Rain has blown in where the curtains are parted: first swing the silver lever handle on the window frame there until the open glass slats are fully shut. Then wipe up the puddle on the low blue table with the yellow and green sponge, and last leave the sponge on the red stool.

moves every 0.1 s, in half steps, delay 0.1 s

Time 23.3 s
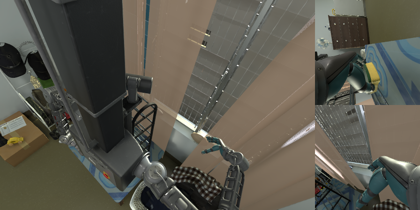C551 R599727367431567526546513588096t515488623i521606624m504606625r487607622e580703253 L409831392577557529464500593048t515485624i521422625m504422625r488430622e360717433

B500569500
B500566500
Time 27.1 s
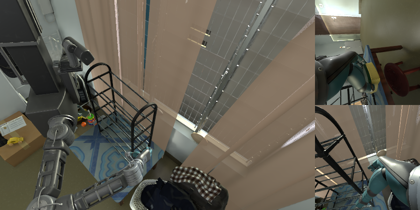C551 R501727351459567562589513544096t515488623i521606624m504606625r487607622e418703272 L363840482578557473532500595048t515485624i521422625m504422625r488430622e347725547

L531602500500522500500
L533604499502522502500
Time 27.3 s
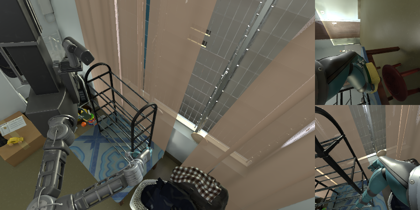C551 R501727351459567562589513544096t515488623i521606624m504606625r487607622e418703272 L365848482576556469538500593048t515485624i521422625m504422625r488430622e348730546

L535602497502522502500e554588464
L538598493502520500500e560586457
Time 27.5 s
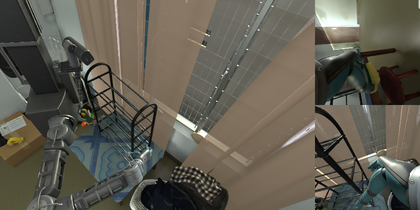C551 R501727351459567562589513544096t515488623i521606624m504606625r487607622e418703272 L369859481573557463545500589048t515485624i521422625m504422625r488430622e353740543

L543594488502520500500
L546590483502518502500
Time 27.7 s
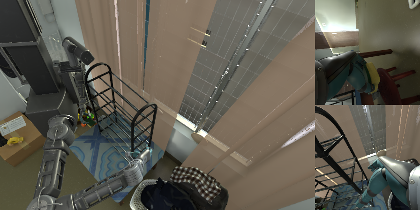C551 R501727351459567562589513544096t515488623i521606624m504606625r487607622e418703272 L373870480570557457552500586048t515485624i521422625m504422625r488430622e360749538

L552580476502516502500
L557566471502514500500
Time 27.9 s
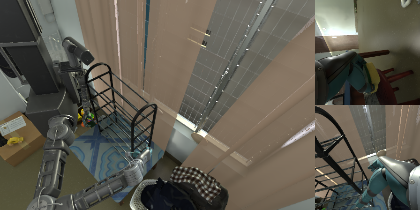C551 R501727351459567562589513544096t515488623i521606624m504606625r487607622e418703272 L378879477567557453558500582048t515485624i521422625m504422625r488430622e365758532

L562548466502510500500
L563534462502506500500
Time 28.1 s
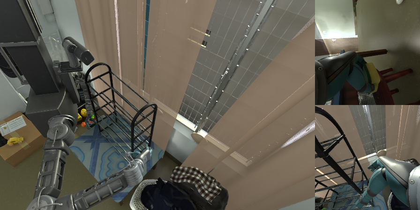C551 R501727351459567562589513544096t515488623i521606624m504606625r487607622e418703272 L384886474565557449562500579048t515485624i521422625m504422625r488430622e370765525

L562524457500504500500
L560518457500504500500
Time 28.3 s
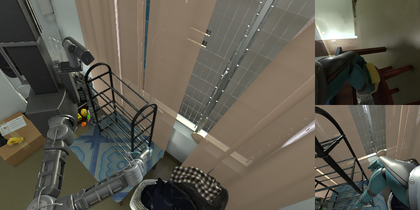C551 R501727351459567562589513544096t515488623i521606624m504606625r487607622e418703272 L391889469564557448563500578048t515485624i521422625m504422625r488430622e374768520

L555516460
L548516467
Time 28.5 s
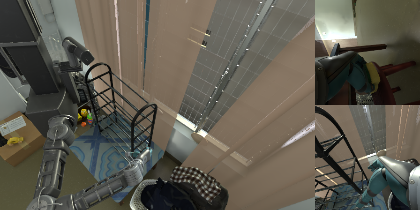C551 R501727351459567562589513544096t515488623i521606624m504606625r487607622e418703272 L397890464563557447564500577048t515485624i521422625m504422625r488430622e377771516

L536516473
L527514477
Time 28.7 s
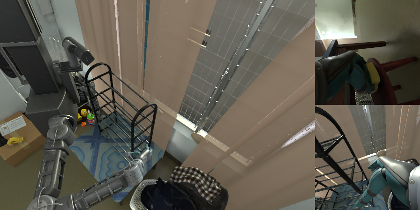C551 R501727351459567562589513544096t515488623i521606624m504606625r487607622e418703272 L402892461563557447564500577048t515485624i521422625m504422625r488430622e380772512

L520514482500502500500
L517512485
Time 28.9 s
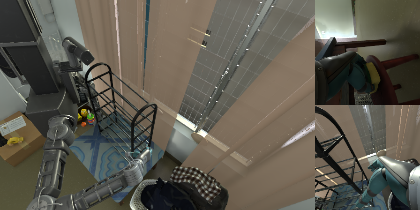C551 R501727351459567562589513544096t515488623i521606624m504606625r487607622e418703272 L404894458563557447564500577048t515485624i521422625m504422625r488430622e381774508

L512508490
hold
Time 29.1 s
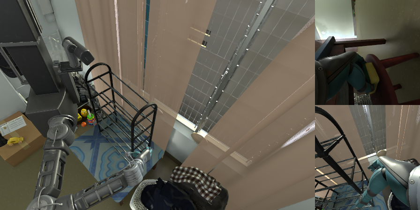C551 R501727351459567562589513544096t515488623i521606624m504606625r487607622e418703272 L406895457562557447565500576048t514485624i521422625m504422625r488430622e382776505

hold
hold
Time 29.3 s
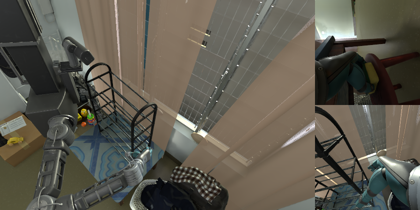C551 R501727351459567562589513544096t515488623i521606624m504606625r487607622e418703272 L406895457562557447565500576048t514485624i521422625m504422625r488430622e383776504

Lt501498500i500501500m500499500r500498500
Lt501506501i500493501m500492501r500487501
